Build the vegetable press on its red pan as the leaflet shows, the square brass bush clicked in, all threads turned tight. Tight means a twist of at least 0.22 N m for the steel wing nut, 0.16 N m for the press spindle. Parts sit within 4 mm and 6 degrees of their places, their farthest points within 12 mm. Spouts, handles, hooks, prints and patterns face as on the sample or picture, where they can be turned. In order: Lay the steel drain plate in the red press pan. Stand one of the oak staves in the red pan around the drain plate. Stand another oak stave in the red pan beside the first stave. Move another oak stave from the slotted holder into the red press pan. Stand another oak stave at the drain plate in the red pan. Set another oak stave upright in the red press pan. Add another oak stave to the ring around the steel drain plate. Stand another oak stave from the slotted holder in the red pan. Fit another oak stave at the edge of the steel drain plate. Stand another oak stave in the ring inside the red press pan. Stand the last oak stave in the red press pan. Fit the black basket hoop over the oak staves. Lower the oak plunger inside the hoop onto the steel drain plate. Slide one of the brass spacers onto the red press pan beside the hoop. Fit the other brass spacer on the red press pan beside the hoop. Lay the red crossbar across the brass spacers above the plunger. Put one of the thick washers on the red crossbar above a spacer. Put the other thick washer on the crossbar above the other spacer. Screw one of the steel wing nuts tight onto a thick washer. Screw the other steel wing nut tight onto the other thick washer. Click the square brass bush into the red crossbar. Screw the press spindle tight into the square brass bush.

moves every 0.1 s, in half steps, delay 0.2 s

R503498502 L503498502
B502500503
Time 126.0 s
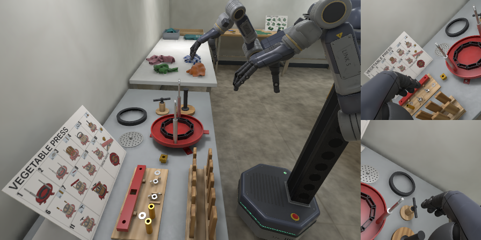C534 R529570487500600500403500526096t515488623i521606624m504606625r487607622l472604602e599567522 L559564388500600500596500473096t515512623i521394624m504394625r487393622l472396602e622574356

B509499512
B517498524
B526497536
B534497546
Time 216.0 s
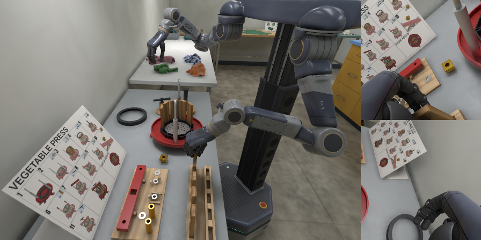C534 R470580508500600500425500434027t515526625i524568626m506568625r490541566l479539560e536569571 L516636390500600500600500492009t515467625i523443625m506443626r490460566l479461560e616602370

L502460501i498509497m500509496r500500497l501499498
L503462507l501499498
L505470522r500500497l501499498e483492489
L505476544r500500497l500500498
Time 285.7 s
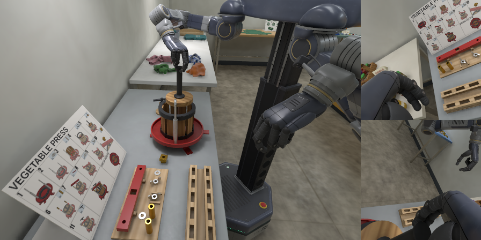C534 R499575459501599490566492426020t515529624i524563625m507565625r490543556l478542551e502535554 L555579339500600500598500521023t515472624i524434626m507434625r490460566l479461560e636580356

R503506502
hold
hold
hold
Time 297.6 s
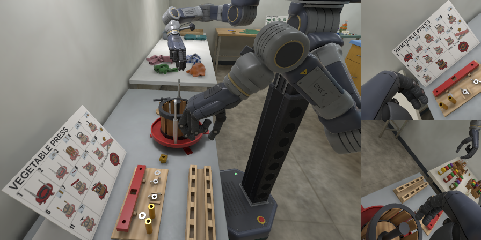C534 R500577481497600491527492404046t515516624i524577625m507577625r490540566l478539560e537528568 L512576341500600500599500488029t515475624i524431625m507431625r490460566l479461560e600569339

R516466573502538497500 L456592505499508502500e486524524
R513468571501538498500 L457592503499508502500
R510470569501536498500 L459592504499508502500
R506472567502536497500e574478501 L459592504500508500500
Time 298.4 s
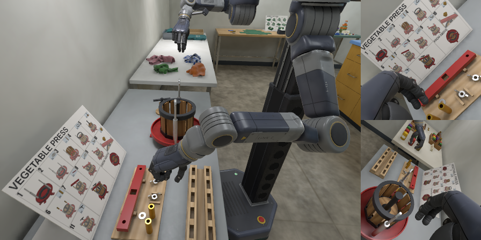C534 R503564512496600495470494405046t515516624i524577625m507577625r490540566l478539560e577519575 L492617343501600500597499475029t515475624i524431625m507431625r490460566l479461560e591579348

R480498552502540497500e498608492 L463572502499506502500
R480508549502538497500e494592487 L469564503499504502500
R480516544501538498500e495580482 L474554502499504502500
R483522544501538498500e493574478 L480542501
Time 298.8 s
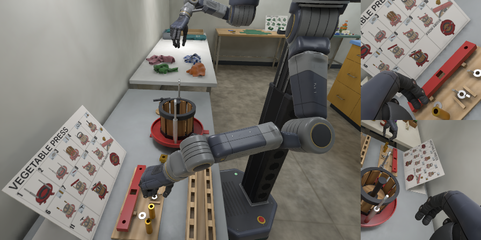C534 R500562523497600496444495417046t515516624i524577625m507577625r490540566l478539560e582533573 L483635344501600500595499470029t515475624i524431625m507431625r490460566l479461560e583581350

R488526547504538498500e493576474 L483534501501502503500
R491530547504536498500e492578468 L487524501
R494532546501534498500e493574464 L493514500500502500500
R495532544501532498500e493566464 L498506499
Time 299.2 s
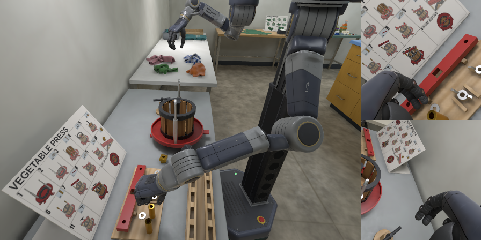C534 R496568534498600498423497436046t515516624i524577625m507577625r490540566l478539560e582551569 L479644344500600500595500468029t515475624i524431625m507431625r490460566l479461560e577580351

R497530541503530499500e494554465
R500526533503524499500e494542470
R501522527503520499500e493534474
R501518524503516499500e494526480
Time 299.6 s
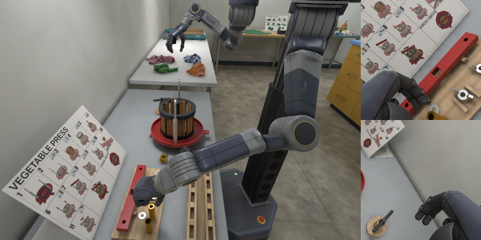C534 R494575544499600499409499458046t515516624i524577625m507577625r490540566l478539560e580568559 L478645344500600500595500468029t515475624i524431625m507431625r490460566l479461560e575580351

R501514520501514498500e494520484
R501510513501510498500e493516486
R500506507500506500500e492514487
hold
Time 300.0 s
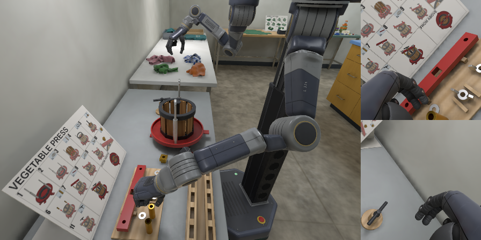C534 R494579548500600500405500467046t515516624i524577625m507577625r490540566l478539560e580572555 L478645344500600500595500468029t515475624i524431625m507431625r490460566l479461560e575580351

hold
hold
L502514501
L502530501
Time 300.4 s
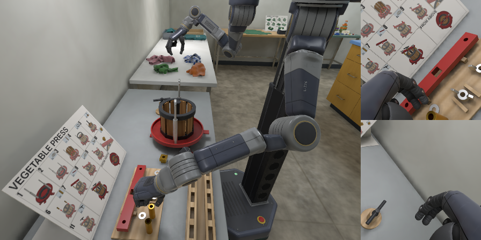C534 R494579549500600500405500469046t515516624i524577625m507577625r490540566l478539560e579574554 L478645344500600500595500468029t515475624i524431625m507431625r490460566l479461560e575580351

L502536501
L500534500t500497500i500505500m500504500
L501520498t500496500
L503506499i500506500m500505501
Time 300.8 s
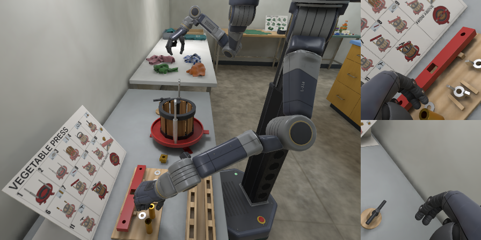C534 R494579549500600500405500469046t515516624i524577625m507577625r490540566l478539560e579574554 L478652344500600500595500468029t515475624i524431626m507431625r490460566l479461560e574581352

L503500499t500497500i500506500m500505500
L502502501t500497501i500506500m500505500
Li500506500m500506500
Lt500496500i499506500m500501500
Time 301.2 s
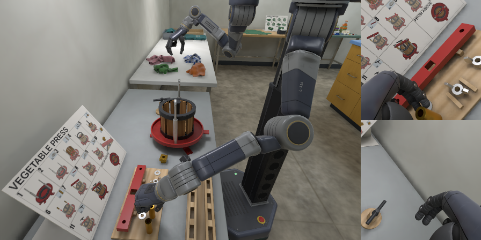C534 R494579549500600500405500469046t515516624i524577625m507577625r490540566l478539560e579574554 L478654344500600500595500468018t515471624i524439626m507437626r490460566l479461560e573581353

L503500499t500497499i499502499m500501499
Lt500491497i499503498m500503498r500500499l500500498
Lt501487495i499505497m499506497r500500497
Lt501490497i499505498m499505498l501500497
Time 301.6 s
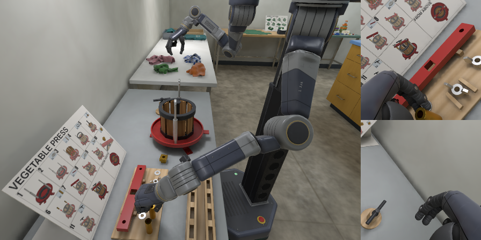C534 R494579549500600500405500469046t515516624i524577625m507577625r490540566l478539560e579574554 L478654344500600500595500468014t515470625i524442626m507439625r490460566l479461560e573581353

L500496500i499506498r500500497
L500482500m500505498r500500497l501499497
L502466501
L503464507i499505499r500500497l500500498
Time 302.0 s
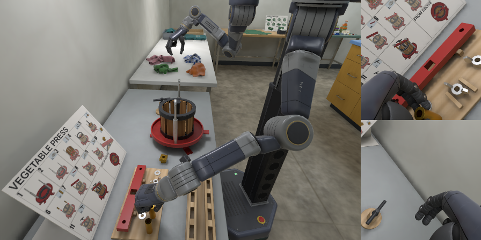C534 R494579549500600500405500469046t515516624i524577625m507577625r490540566l478539560e579574554 L478654344500600500595500468012t515468624i524442625m506439625r490460563l479461557e573581353

L502470518t501490497r500499497l500500498
L502466540t501489497i498506498m500506498l500500498e516502498
L501456560t501487497i498507498m500507498r500499498l500499498e519504500
L500448579t501487496m500507497r500499498l500499498e516508505
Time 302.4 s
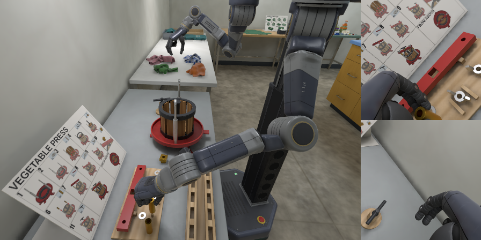C534 R494579549500600500405500469046t515516624i524577625m507577625r490540566l478539560e579574554 L478647347500600500595500468012t515468624i524443626m506439625r490460559l479460554e575581353

L500442591t501486496
L500438594r500499499
L500438594r499499499l500499499
L500438591
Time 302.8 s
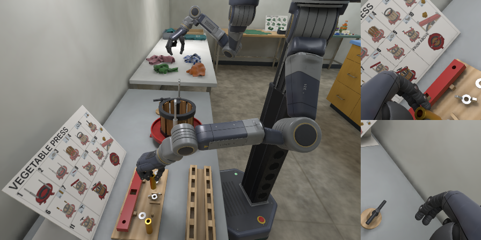C534 R494579549500600500405500469046t515516624i524577625m507577625r490540566l478539560e579574554 L477635364500600500595500468012t515468624i524443626m506440625r490459557l478459552e579583354

L502438592
L502438592e472496503
L502438592e463490502
L502438592e456488505
